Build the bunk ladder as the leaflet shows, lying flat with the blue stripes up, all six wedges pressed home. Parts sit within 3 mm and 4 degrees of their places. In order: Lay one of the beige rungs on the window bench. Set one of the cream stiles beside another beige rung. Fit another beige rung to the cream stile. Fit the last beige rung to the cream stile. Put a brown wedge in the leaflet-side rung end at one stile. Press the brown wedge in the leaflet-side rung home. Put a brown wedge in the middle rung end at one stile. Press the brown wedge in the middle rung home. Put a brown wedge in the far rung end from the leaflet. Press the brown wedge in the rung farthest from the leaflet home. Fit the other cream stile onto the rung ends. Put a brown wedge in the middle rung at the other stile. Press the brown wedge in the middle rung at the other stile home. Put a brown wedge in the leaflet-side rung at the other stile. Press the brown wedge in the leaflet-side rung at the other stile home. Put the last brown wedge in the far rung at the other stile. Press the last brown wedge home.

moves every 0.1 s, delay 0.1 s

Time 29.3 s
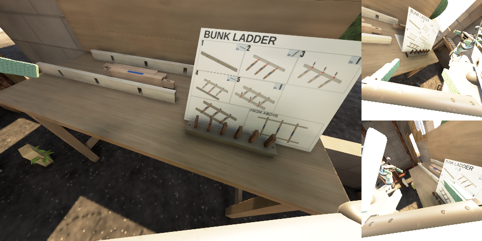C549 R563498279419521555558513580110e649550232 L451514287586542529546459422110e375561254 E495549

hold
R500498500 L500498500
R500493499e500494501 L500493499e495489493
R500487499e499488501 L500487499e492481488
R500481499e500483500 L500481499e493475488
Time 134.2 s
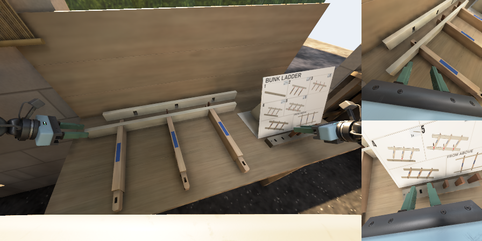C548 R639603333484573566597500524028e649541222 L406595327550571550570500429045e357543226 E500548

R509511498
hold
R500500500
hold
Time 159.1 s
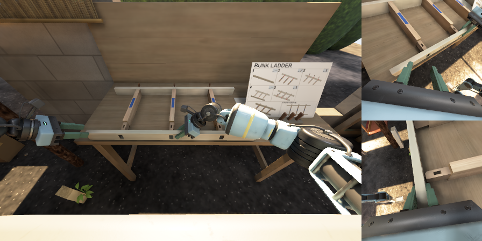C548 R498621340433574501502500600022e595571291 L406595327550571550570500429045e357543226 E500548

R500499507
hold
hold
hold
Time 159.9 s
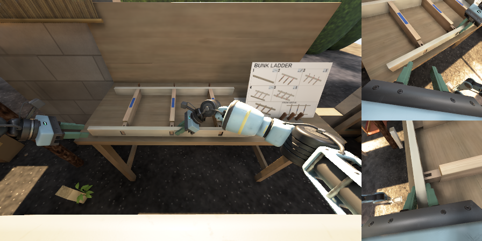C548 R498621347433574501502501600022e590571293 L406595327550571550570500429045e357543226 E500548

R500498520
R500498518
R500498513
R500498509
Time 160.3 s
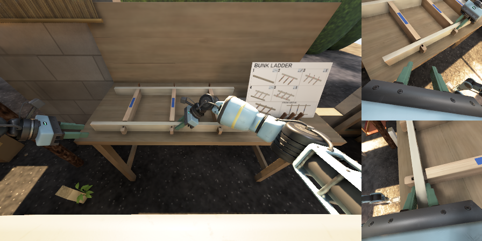C548 R499621354433574501502501600022e585571295 L406595327550571550570500429045e357543226 E500548

hold
hold
hold
R500500501500501500520
R501498500
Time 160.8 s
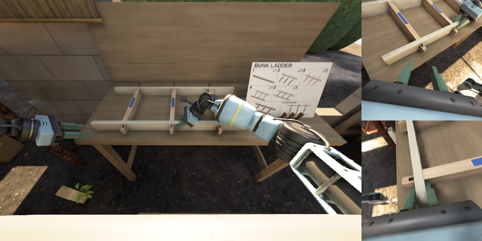C548 R498621356433574501502501600022e583571295 L406595327550571550570500429045e357543226 E500548

R508491499500502500500
R517483500500504500487
R531477501500508500500e536484495
R544477502500512500500e546483489
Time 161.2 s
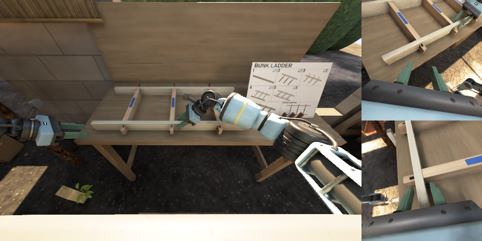C548 R502616356433574503505500600039e588569295 L406595327550571549570500429045e357543226 E500548

R552481502499515500500
R554486502499517500500
R555490503500517500500
R556493503500517500500
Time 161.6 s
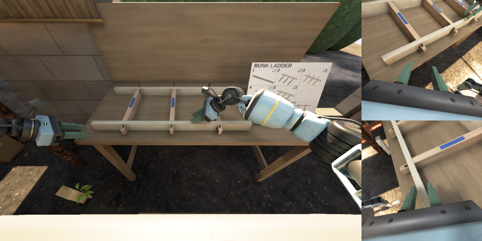C548 R526607357436574520530500596028e613562286 L406595327550571550570500429045e357543226 E500548

R556495503500517500500
R556496502500518500500
R557497502500518500500
R558498503500518500500
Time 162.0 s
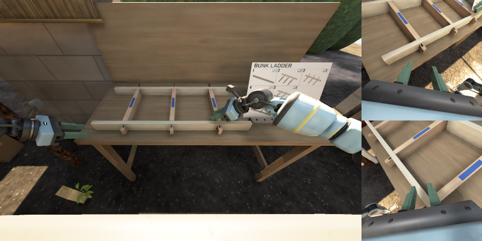C548 R548605358442574535551500586028e624559276 L406595327550571550570500429045e357543226 E500548

R558499503500518500500e524490473
R557500502500518500500e521489475
R558500503500518500500
R558500503500518500500
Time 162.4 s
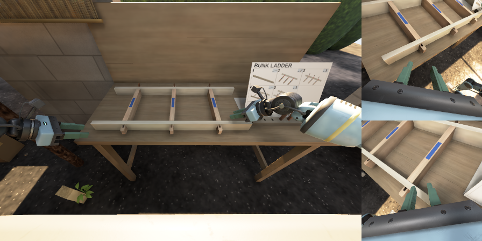C548 R573604359453573549573500569028e635555264 L406595327550571550570500429045e357543226 E500548

R558501502500518499500
R558502502500518500500
R559502502500518500500
R559502501500518499500
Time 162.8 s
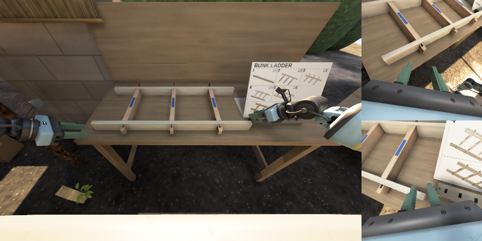C548 R599605359468573560589501546028e641553254 L406595327550571550570500429045e357543226 E500548

R558502501500519499500
R558502501500519500500e505494489
R558503501500518500500e504493491
R557502501501517500500
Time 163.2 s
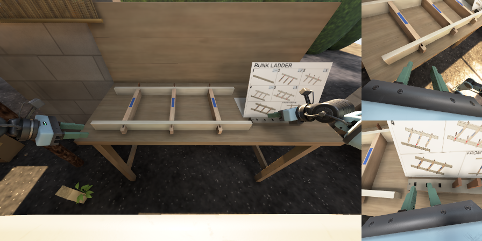C548 R628606359488573567599501517028e644550248 L406595327550571550570500429045e357543226 E500548

R544502500500514499500
R531501500500510499500
R515501501500505500500
R505500500
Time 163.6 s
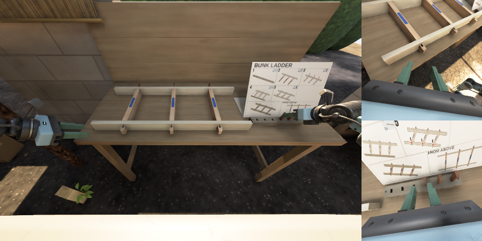C548 R644606359500573568600500499028e644550247 L406595326550571550570500429045e357543226 E500548

hold
hold
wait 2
R500501501
hold
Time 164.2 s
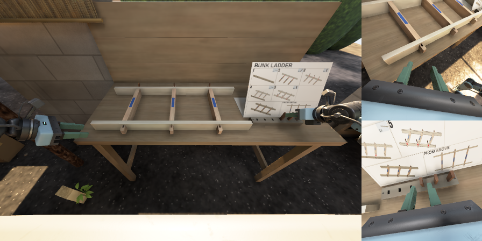C548 R645606359501573568600501498028e644550246 L406595326550571550570500429045e357543226 E500548

R499501500
hold
hold
hold
R501504506500500499493
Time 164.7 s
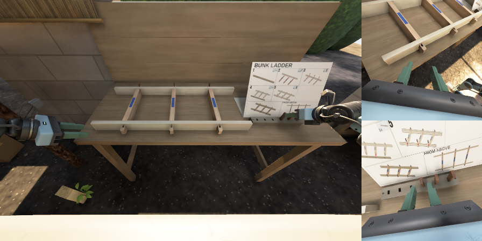C548 R645607359501573568600501498028e644550247 L406595326550571550570500429045e357543226 E500548

R501509512
R500512515
R500512514
R500510511
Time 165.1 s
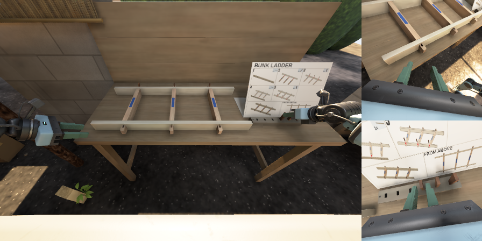C548 R645610363502573568600500498021e642552251 L406595326550571550570500429045e357543226 E500548

R500508508
hold
R500501501
R501500500
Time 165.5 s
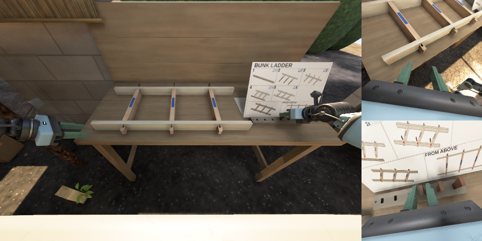C548 R645613367501573568600500498021e640554255 L406595326550571550570500429045e357543226 E500548

R500500500500501500479
hold
R500500500
hold
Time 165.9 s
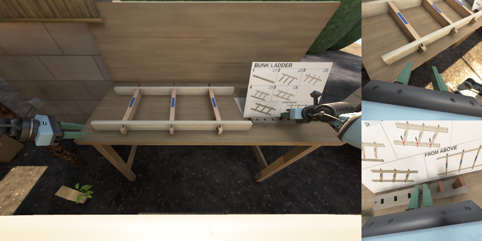C548 R645613367502573568600500497006e640554255 L406595326550571550570500429045e357543226 E500548

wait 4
R501500500
hold
hold
R501490500
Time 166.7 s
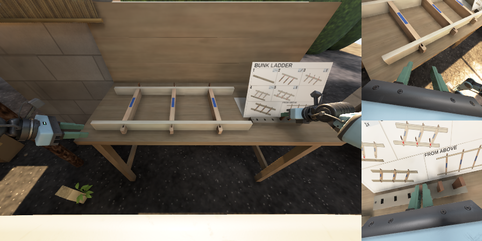C548 R645613367502573568600500497006e640554255 L406595326550571550570500429045e357543226 E500548

R500479500
R493472499
R483471497
R467476494501499500500
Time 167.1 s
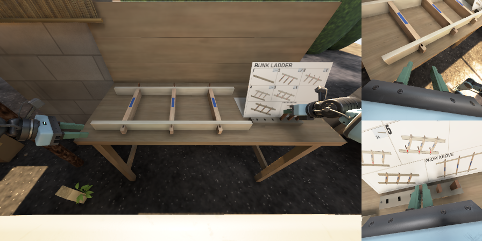C548 R644606367502573568600500497006e641552254 L406595326550571550570500429045e357543226 E500548

R455483492
R449489491
R448492491
R447495491e497499507
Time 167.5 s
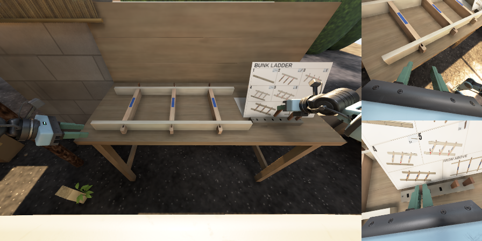C548 R624597363502573569600499498006e642550252 L406595327550571550570500429045e357543226 E500548

R447497491501500500500e495500510
R447498491e494503512
R447499491e492506515
R447499491500500501500e490506518
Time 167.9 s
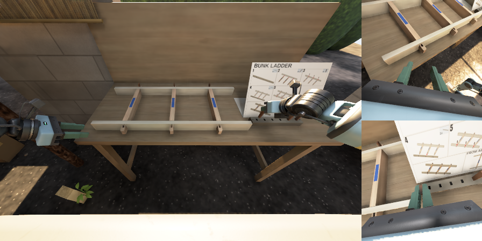C548 R604596360502572570600499498006e641551255 L406595327550571550570500429045e357543226 E500548

R447498491e487506521
R448499490501499500500e484508523
R448500491e482508525
R448501491
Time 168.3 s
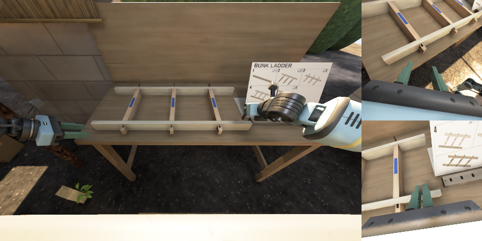C548 R578596356501571570600500498006e633554267 L406595327550571550570500429045e357543226 E500548

R448500491
R448500490501500500500
R447501490e468508529
R448501491e465507529
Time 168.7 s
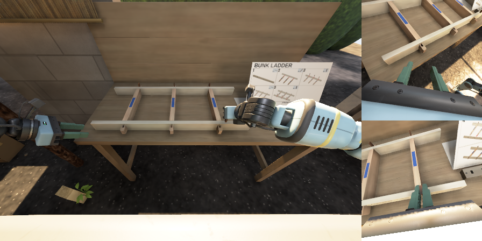C548 R555596352501571571600500498006e621559280 L406595327550571550570500429045e357543226 E500548

R448501491e462507527
R448502491501500500500e459509525
R448501491e456508523
R448503490e454508521
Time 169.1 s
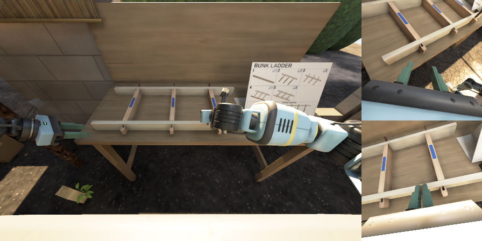C548 R535596349501570571600500498006e608561289 L406595327550571550570500429045e357543226 E500548

R447501490e453506518
R447501491501499500500e451503515
R448502491e451490515
R449502491e451479514
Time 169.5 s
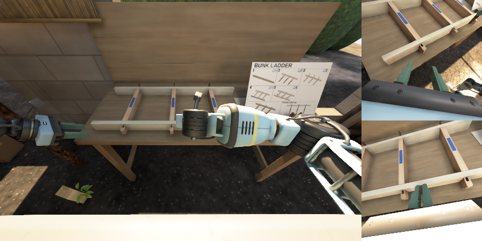C548 R511597344501570572600500499006e587564297 L406595327550571550570500429045e357543226 E500548

R452501491501500500500e452483510
R462501493e462488505
R474502495e474489503
R487499498e487491501
